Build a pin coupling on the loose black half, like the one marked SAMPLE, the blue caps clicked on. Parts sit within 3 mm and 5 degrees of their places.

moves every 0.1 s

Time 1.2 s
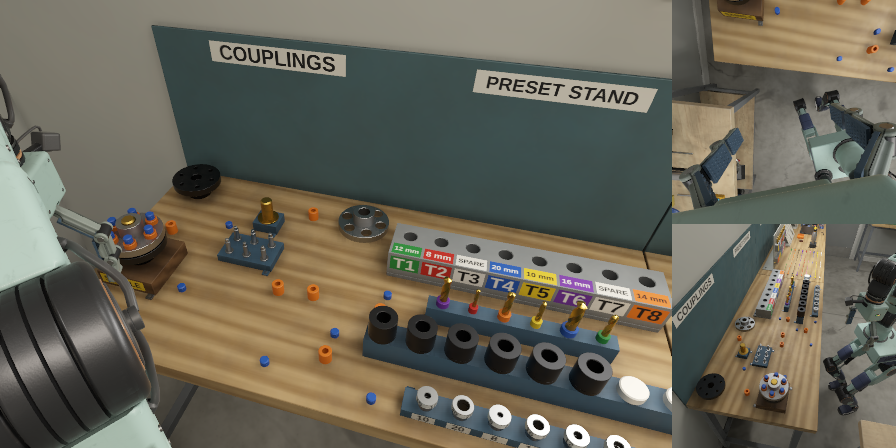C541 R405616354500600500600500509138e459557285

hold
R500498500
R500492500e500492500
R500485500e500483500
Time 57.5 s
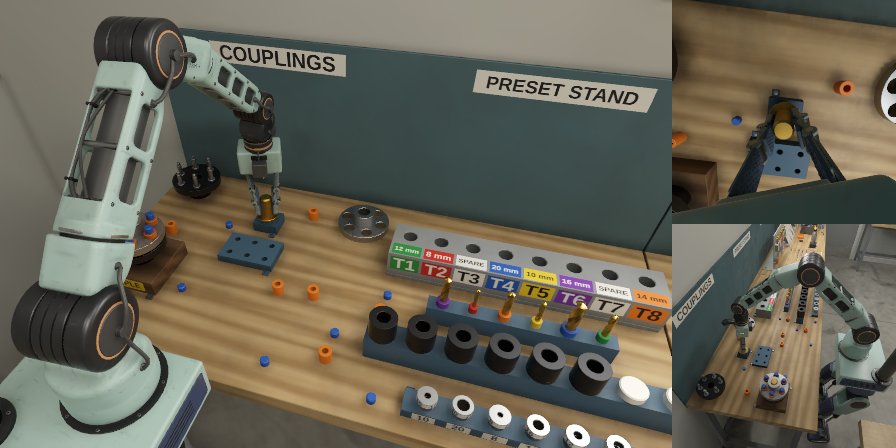C541 R454682476498600506600501510028e434558404

R495457504500498500500
R482459512500497500500
R470466520500497499500
R462474526500497499500
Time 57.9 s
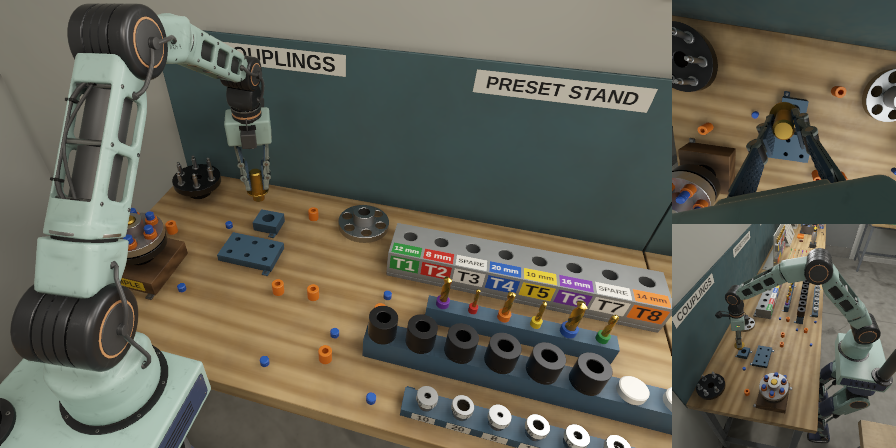C541 R447663481498600506599501513028e428553400

R459481528500497500500
R459486529501497501500
R459489529501497501500
R457492529501497500500
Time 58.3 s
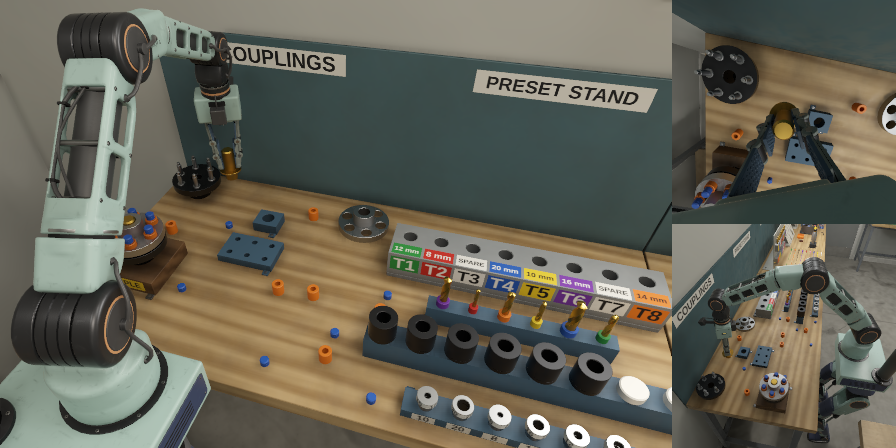C541 R432658491498600506599501517028e421558406

R457496529501497500500
R457499529501496500500
R459504529501497500500
R462511527501497501500
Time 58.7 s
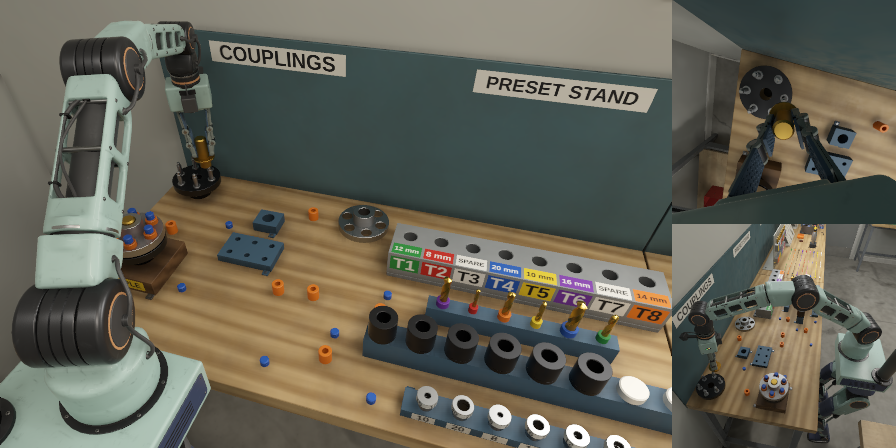C541 R410657506498600506597500522028e414571415

R469517522501497501500
R483521513501497500500
R493521505
R499516501
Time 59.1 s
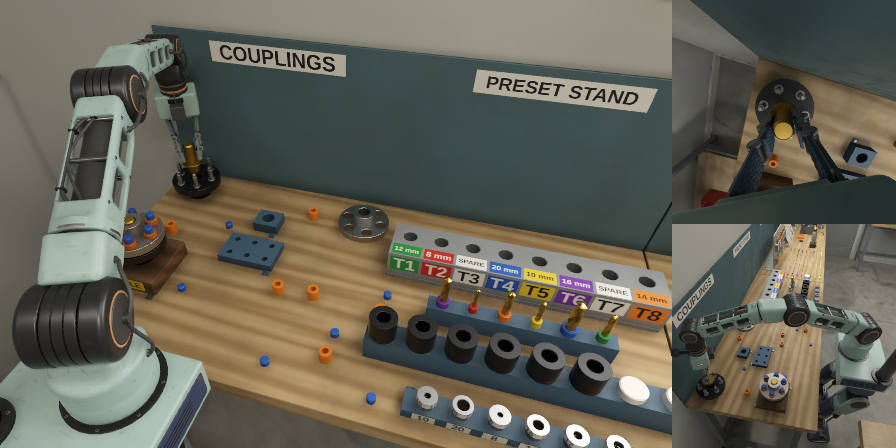C541 R401667512498600506597500526028e410582421

R501509499
R501502500
hold
hold
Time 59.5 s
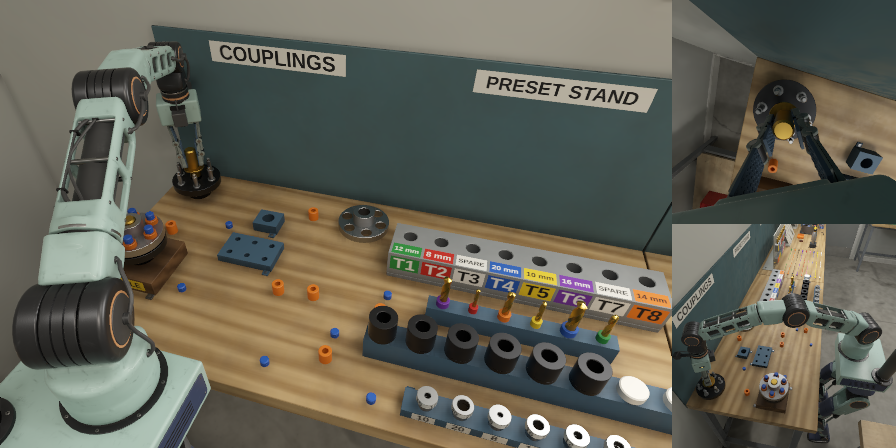C541 R401670512498600506597501526028e410583421

R500498499
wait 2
R500500500
R500502500
R500503500501500501500
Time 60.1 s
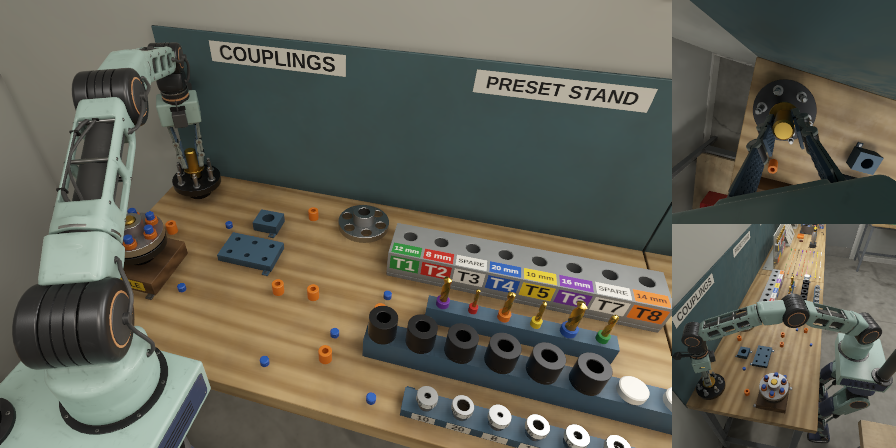C541 R401671512498600506597501526028e410583421

R500503499
R500503499500500500500
R500504500
R500505501
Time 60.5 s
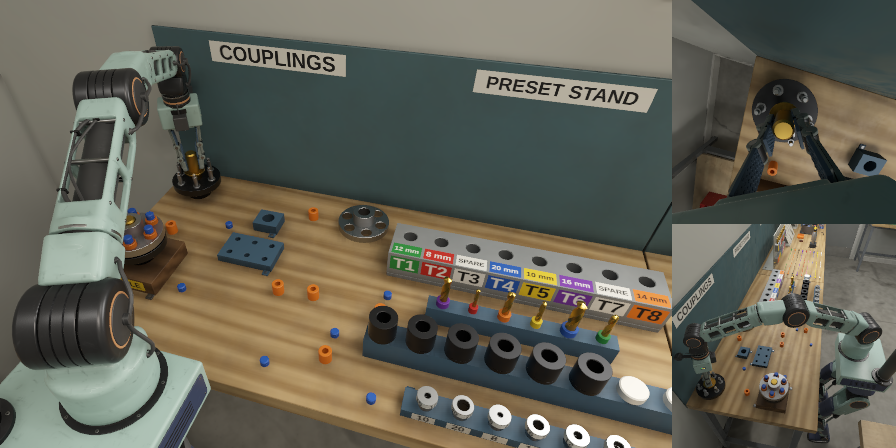C541 R401673512497600507597501526028e410583421

R500504500
R500503500
R500503500
R500503500
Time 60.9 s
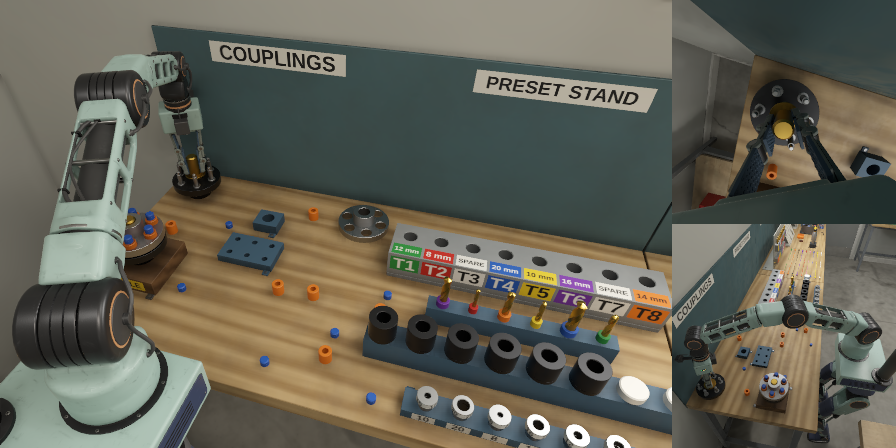C541 R401675512497600507597501526028e410584422

R500504500
R500504500
R500503500
R500503500
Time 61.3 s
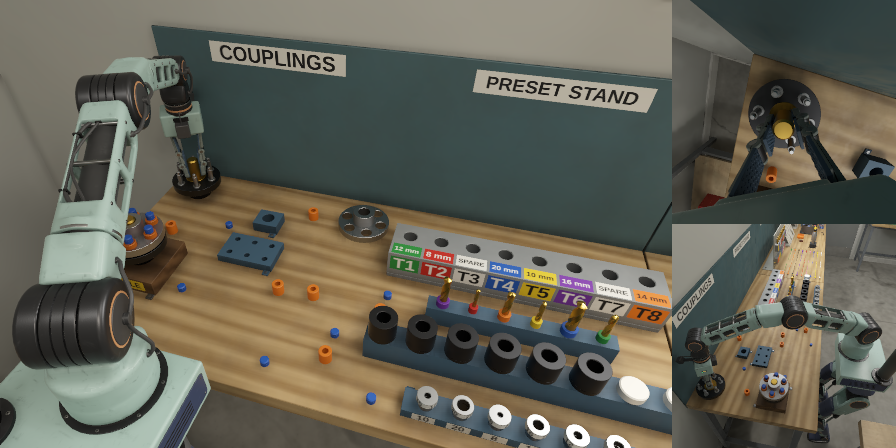C541 R401678512497600507597501526028e410585422

R500503500
R500504500
hold
hold
R500499500
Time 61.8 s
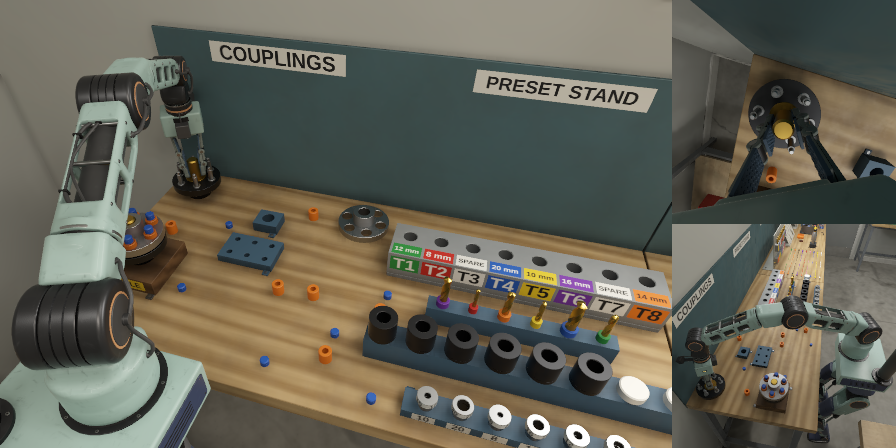C541 R401678512497600507597501526028e410585422

hold
hold
hold
R500498500
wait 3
R500500500500500500510
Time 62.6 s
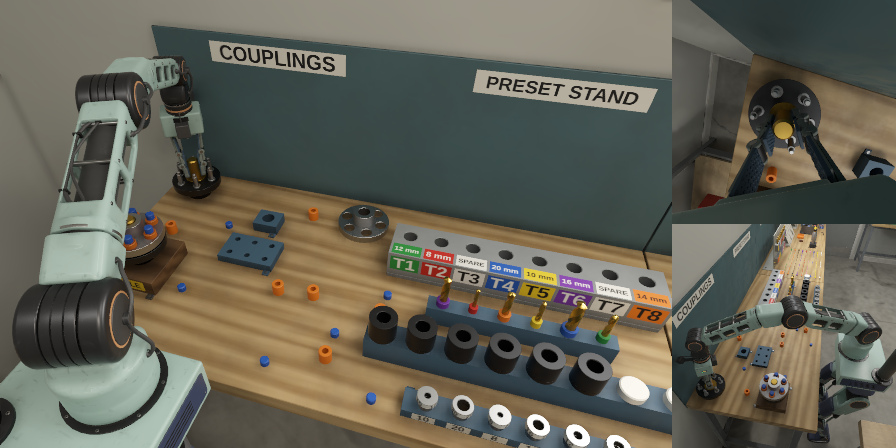C541 R401678512497600507597501526028e410585422

hold
hold
hold
hold
R500495499
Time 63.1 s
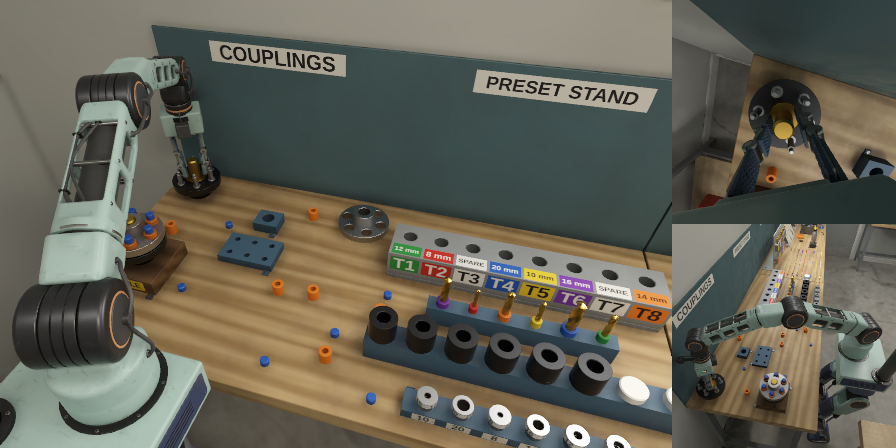C541 R401678512497600507597501526039e410585422

R500487500
R500475500500501500500
R500466499499503500500
R498460493499504500500
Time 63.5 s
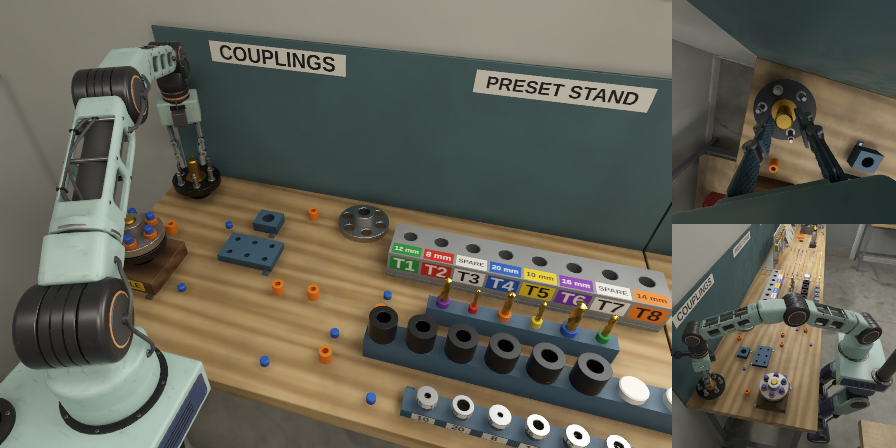C541 R401668512497600507597501524039e410582421

R496460484498505500503
R494475471498505499500
R492497460498505499500
R490515456498505500500
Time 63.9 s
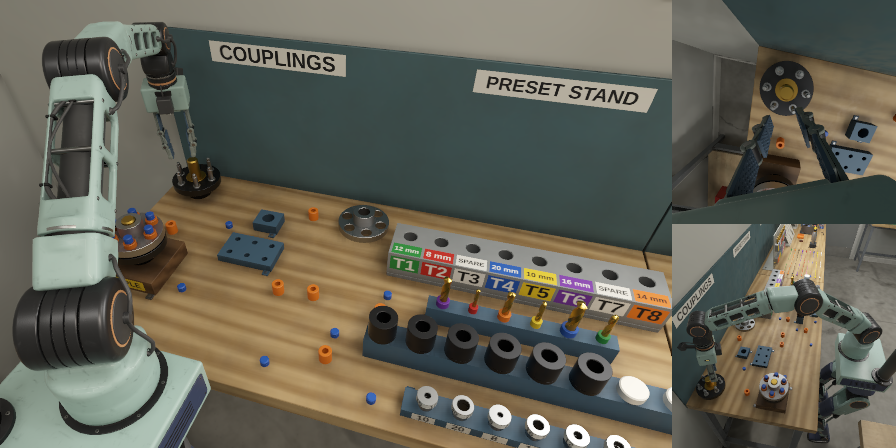C541 R399658500498600505599501517042e408566412

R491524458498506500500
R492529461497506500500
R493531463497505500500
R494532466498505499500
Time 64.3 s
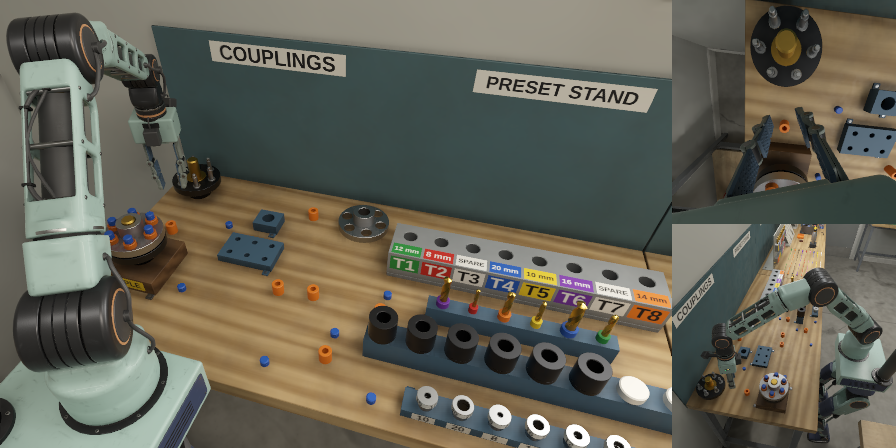C541 R395670482499600502600501508042e406557404

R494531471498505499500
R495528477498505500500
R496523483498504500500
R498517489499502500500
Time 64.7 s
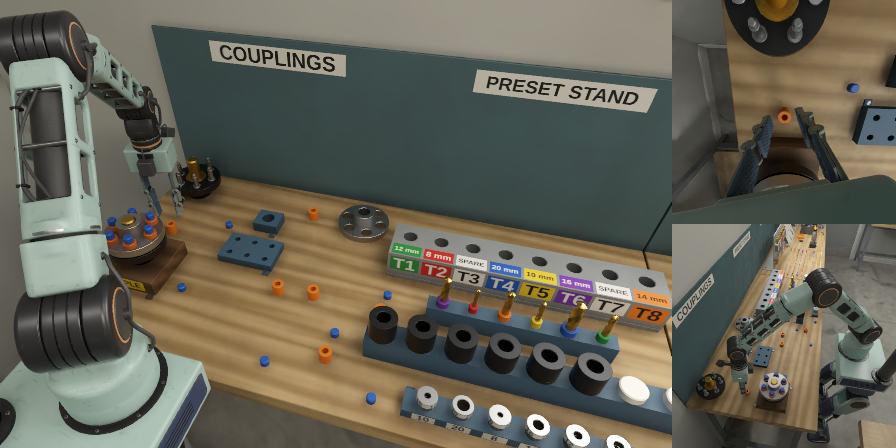C541 R393682472500600500600500501042e403557403

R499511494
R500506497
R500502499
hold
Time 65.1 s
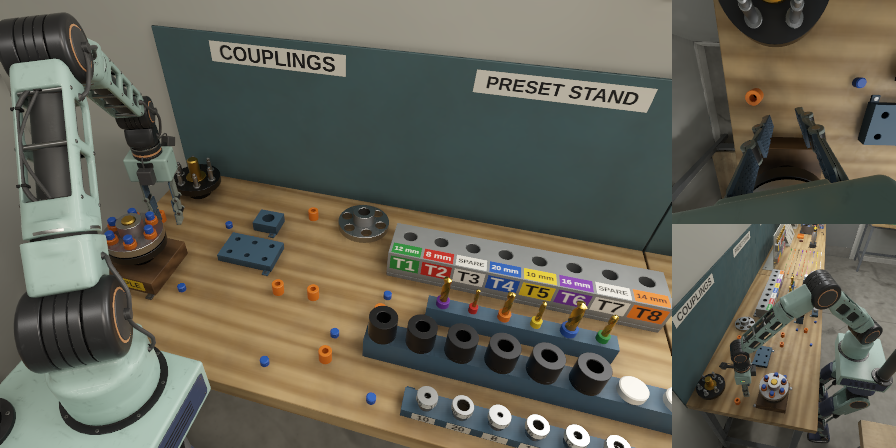C541 R393685470500600500600500500042e403558404

hold
hold
R499499501
R498496502
